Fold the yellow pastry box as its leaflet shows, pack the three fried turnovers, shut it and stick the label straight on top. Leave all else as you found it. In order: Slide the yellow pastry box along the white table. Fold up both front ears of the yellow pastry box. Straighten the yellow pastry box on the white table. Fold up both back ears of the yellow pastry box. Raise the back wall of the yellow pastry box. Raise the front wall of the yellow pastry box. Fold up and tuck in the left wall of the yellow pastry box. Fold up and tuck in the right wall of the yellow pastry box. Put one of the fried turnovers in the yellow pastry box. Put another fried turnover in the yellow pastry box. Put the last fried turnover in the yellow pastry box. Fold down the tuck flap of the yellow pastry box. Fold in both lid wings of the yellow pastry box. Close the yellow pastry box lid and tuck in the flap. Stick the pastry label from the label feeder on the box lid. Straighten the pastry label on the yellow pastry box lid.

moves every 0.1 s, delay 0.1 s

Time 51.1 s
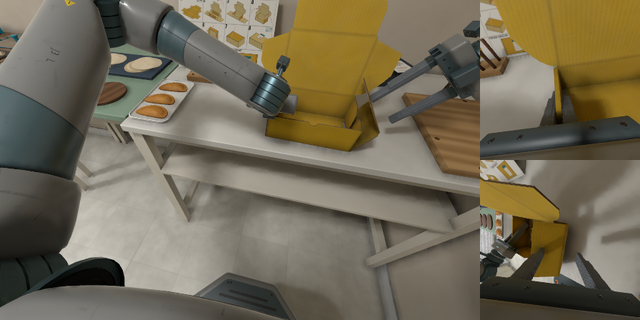C550 R594578363444581515578558478080e654528272 L530597394521563575596500474009e439520355

R467511520500500495494
R477507522504501490500
R487506523508502485494
R495507521515503479500
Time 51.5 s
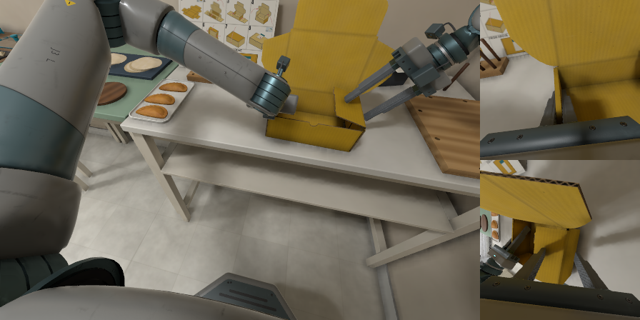C550 R582582370448584515581554479074e648526281 L530597394521563575596500474009e439520355

R500509517519504475494
R503511513522505473500
R505512512523506473490e489470498
R506512511524507474500
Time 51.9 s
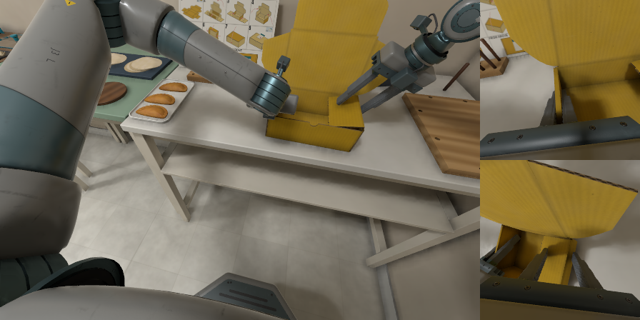C550 R582585376472590534592535484063e645518282 L530597394521563575596500473009e439520355

R507512511524508476490
R509510510525509478500
R509509509525509480490
R510507507525509483490
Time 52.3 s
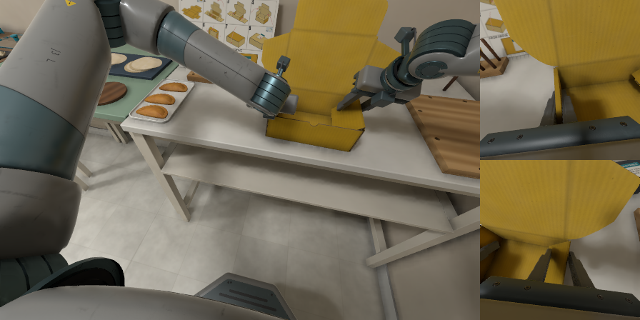C550 R584589379502581559598512481043e642511283 L530597394521563575596500474009e439520355

R510505505523508486485
R512503502516505491500
R514501501509503495482
R512499501
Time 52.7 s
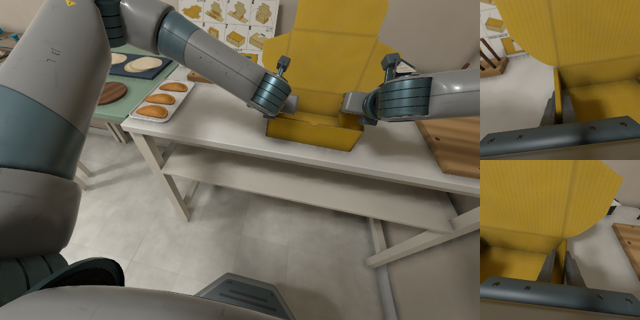C550 R587591380519561577597501475021e640516288 L530597394521563575596500473009e440520355

R509497501
R508496501500502499494
hold
hold
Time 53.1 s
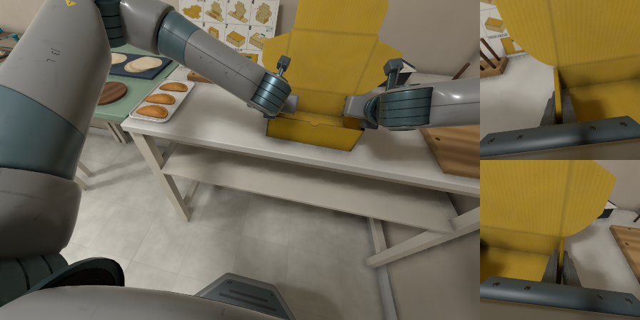C550 R588591380520559579597501475011e642517287 L530597394521563574596499473009e440520355

hold
hold
hold
hold
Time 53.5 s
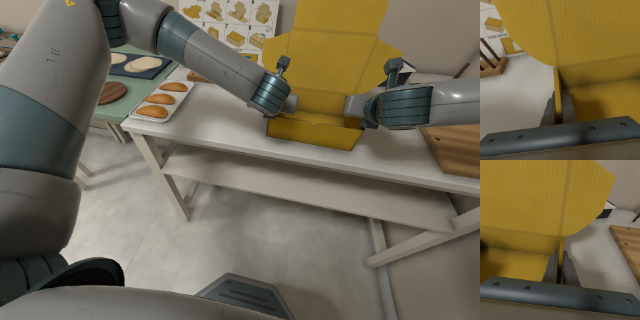C550 R588590380520559578597501474010e641517287 L530597394521563574596499473009e439520355

hold
hold
hold
hold
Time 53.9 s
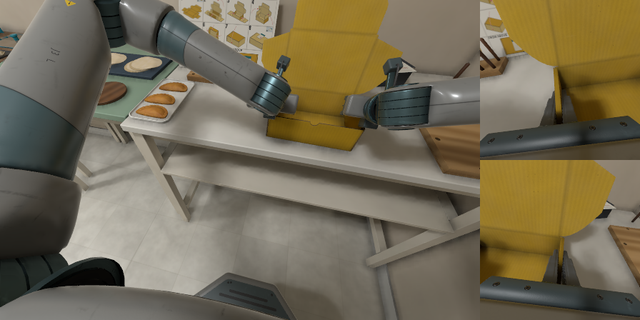C550 R588590380521559578597500474010e641517287 L530597394521563574596499473009e439520355

R504506502
R503513503
R503518502
R503522502e501512506
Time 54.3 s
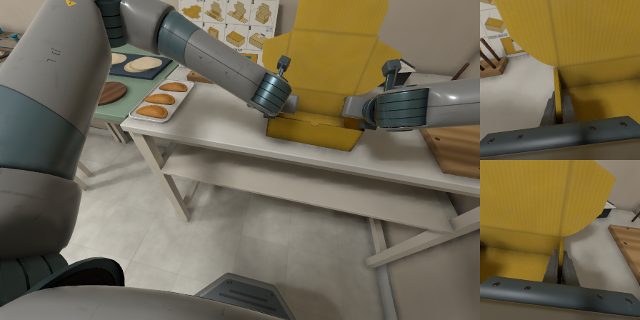C550 R588591380521558579597500474009e641518288 L530597394520563575596500474009e440520355

R504527501
R505526500498500500503
R505523500498500501497
R505521501498500501497
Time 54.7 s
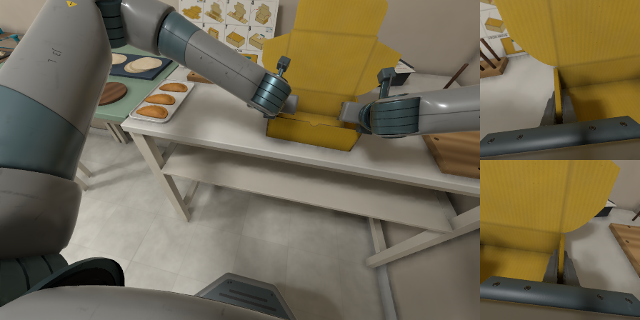C550 R589595381522557579596500473010e641520290 L530598395521563575596499474009e440520356

hold
R505513503503500499500
hold
hold
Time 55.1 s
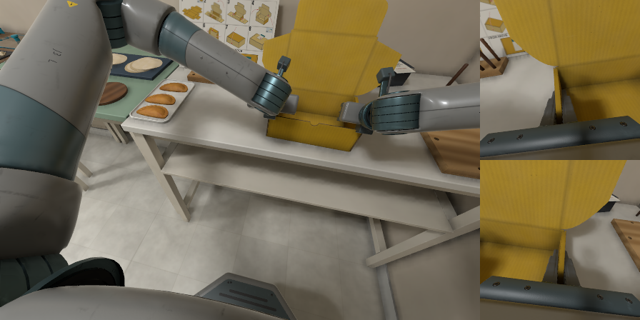C550 R589597380521562576596500473010e641520290 L530598395521563575596499474009e440520356

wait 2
R505510504504500499508 L497507508507500499510
R504507504504500499521 L497504512507500499520
R503501505 L498499513
R502492504504500498504 L498492510505501499505
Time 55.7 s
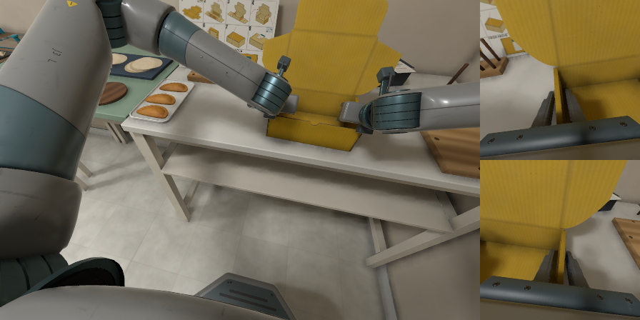C550 R588597380520563575596501473030e641519290 L530597395520563575596500474029e440520356

R499476496497500500500 L498476498497501501500e492480493
R496458486488500503500e498466482 L496458486488501503500
R495443476480500505500e503467476 L492443477480500505500e482464486
R496440471475500508500e506482480 L487440474474500506500e480471487
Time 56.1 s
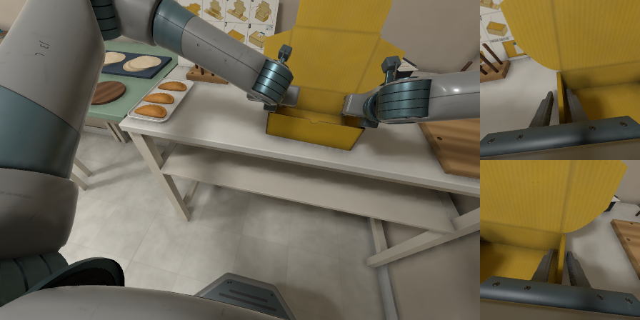C550 R588591378520566572596500473034e639514285 L529591394519566572596501474034e437514351

R504449468474499508509e511496481 L474452482473493503506e477481489
R519460464476499508500 L455468495477480498500e472486490
R533470458480499506509 L437482506481467493506e464495492
R542475453483500505500 L424490513484459491500e458501493
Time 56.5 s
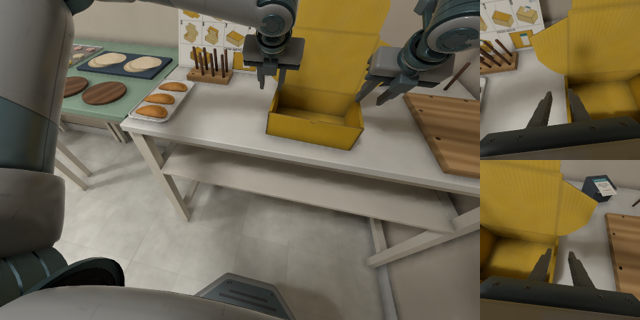C550 R590574369514585551596500473043e643509278 L521575389512585552598498482040e430505348

R546479451484500505509 L418494515485456491507e456506493
R548481452484500505500 L416497516485455491500e456508492
R549483453483500505509 L417498517485455492506e458510491
R548483455484500504500 L418498517485455492500e460511491
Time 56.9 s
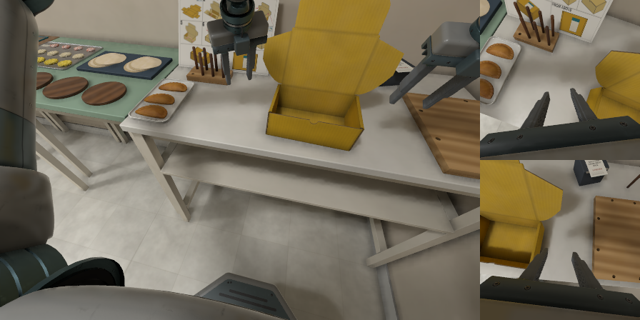C550 R605566353509594534596501473061e651510264 L496572394499593538594488531053e414506345

R540486462486500503500 L419498516485455492507e463512491
R525490474 L419497516485456491500e465512490
R512495486 L423499515485456491506
L428500514486456491500
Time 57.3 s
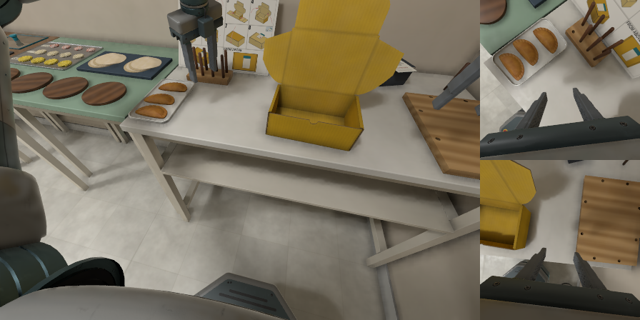C550 R619562341504598519596501474070e655512254 L469571400494598518564490576066e400510341

L435505513488462493500
L441512513492474496500
L447520513495486498500e482516496
L453526512
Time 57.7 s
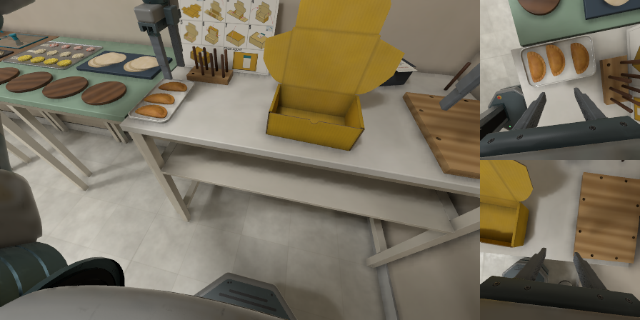C550 R620561339504598517596500474070e656512253 L446572404499600502525498597072e392515338

R500500499 L458530511500498500500
L462532509
L470527508
L481517504
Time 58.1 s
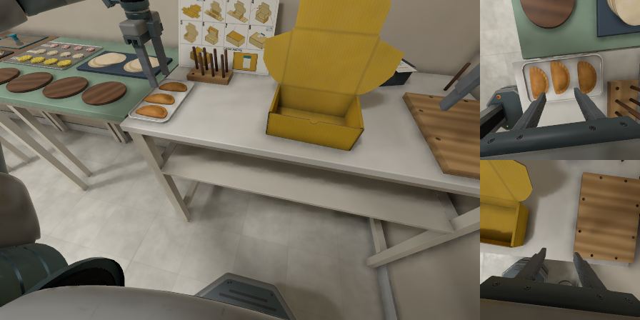C550 R620561339505598517596500474070e656512254 L431582409500600500519500598072e385521337

L492508502
hold
hold
hold
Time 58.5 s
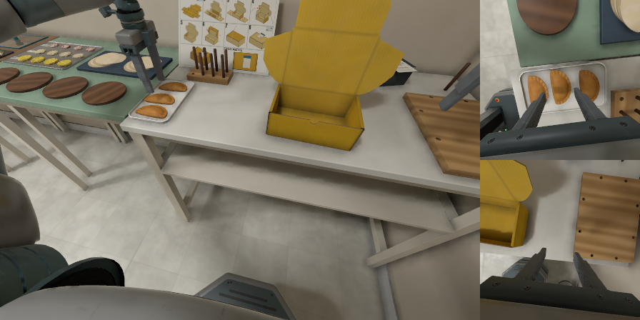C550 R620561339505598517596500474070e656512254 L427587410500600500519500598072e383523336

hold
hold
R500499499
R501499498 L499499498
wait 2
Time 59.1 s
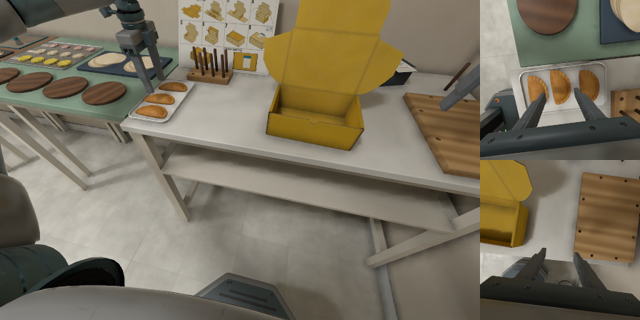C550 R620561339505598517596500474070e656512253 L427587410500600500519500598072e383523336

hold
hold
L499515501500499500497
L499531503
L499538503e503515507
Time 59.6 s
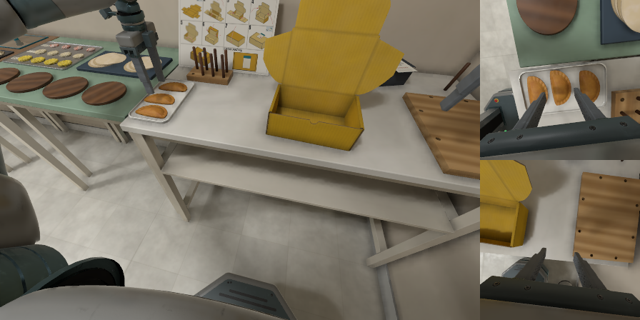C550 R620561339505598517596500474070e656512253 L426589410500600500519500598069e383524336

R499499499499500500500 L500534502500499500497
L500522499
L500511498500500500497
L499504498
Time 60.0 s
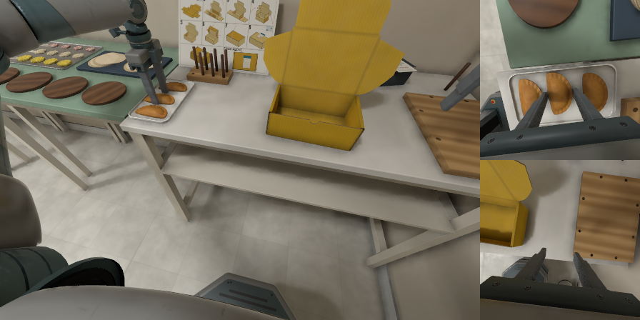C550 R620561339505599516596500474070e656512253 L426600411500600500518500598063e383528337

L500501499500500500497
L500500499
L500499499501500500497
hold
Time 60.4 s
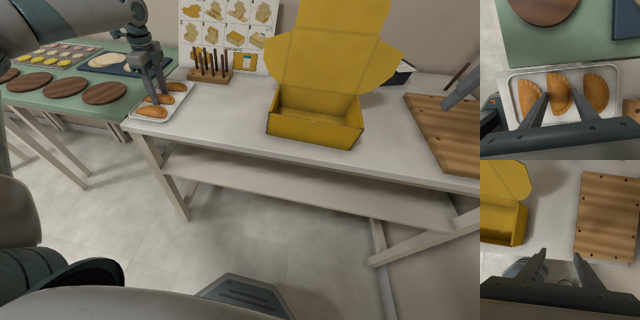C550 R620561339505599516596500474070e656512254 L426601411500600500518500598057e383529337

L500499499500500500497
R500499499 L500499499
L500499499500500500497
hold
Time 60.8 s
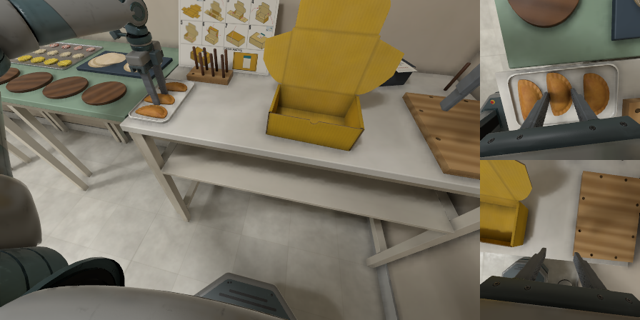C550 R620561339505599516596500474070e656512254 L426601411500600500518500598051e383529337

L500499499500500500497
hold
L500499499
hold
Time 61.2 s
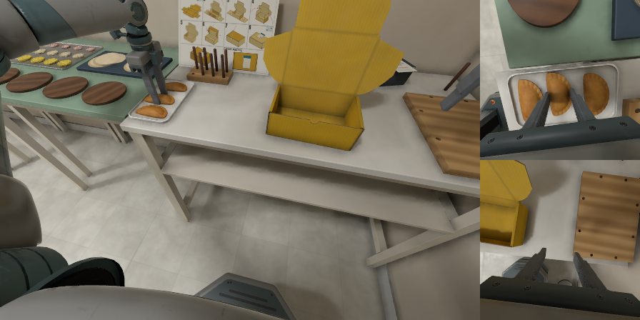C550 R620561339505599516596500474070e656512254 L426601411500600500518500598049e383529337

hold
L502484498
L505468497501502500500
L516451495501509500500
L527443491500515500500e517474503
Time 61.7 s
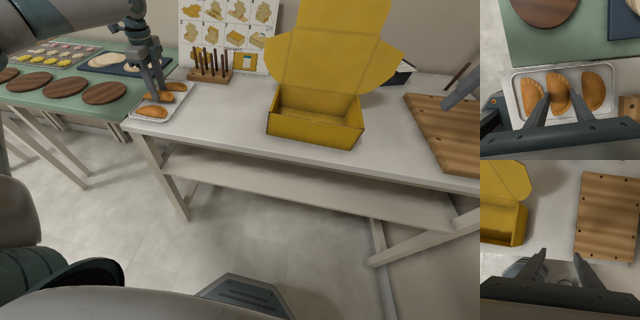C550 R620561339505599516596500474070e656512254 L427595410500600500519500598049e383527337

L540445487500520500500e523472506
L548451485500522500500e526474507
L557464482500523500500e529480510
L565476480499524500500e534485513
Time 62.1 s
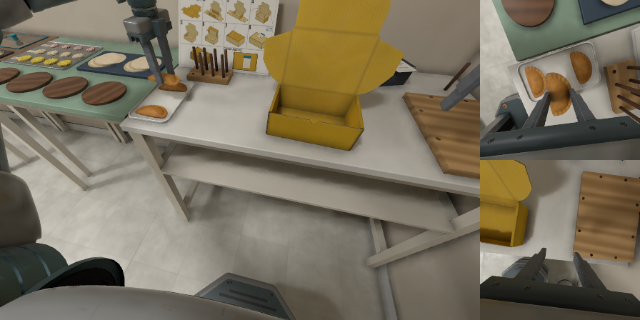C550 R620561339505599516596500474070e656512254 L440578407500600501541500591049e388519338

L571488478499524500500e537489515
L575495477499524500500e541492517
L577499476500524500500e544494517
L578499476500524499500e547495517
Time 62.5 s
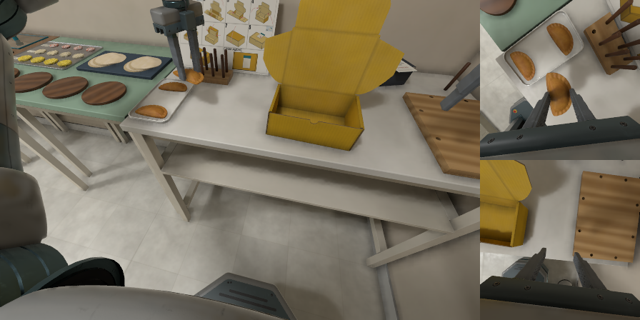C550 R620561339505599516596500474070e656512254 L464574400499600500564500576049e400514342

L578500476500524499500e550496516
L577499476500524499500e554496515
L577500476500524500500
L577500476500524499500
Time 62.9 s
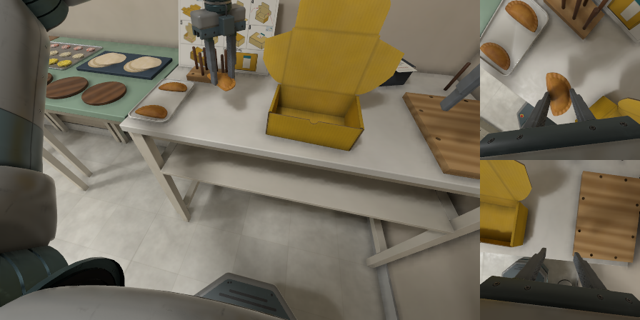C550 R620561339505599516596500474070e655512254 L490574393499600500583500555049e416512347

L578500476500524499500
L577500476500524499497e565501507
L577500476500524499496e569500503
L577500476500524499500
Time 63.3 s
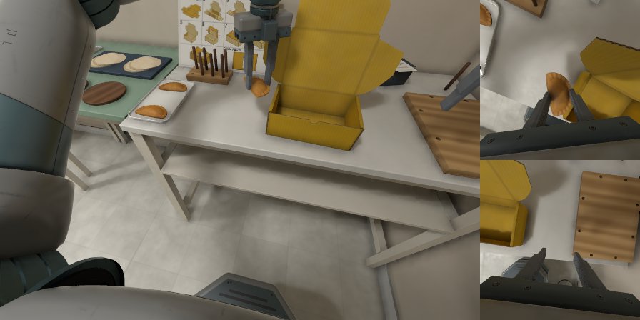C550 R620561339505599516596500474070e655512254 L517574385499600500595500530047e436512351

L577499476500524499500
L577499476500524500500
L577500476500523500500e576509487
L576500476500523499500e578510483
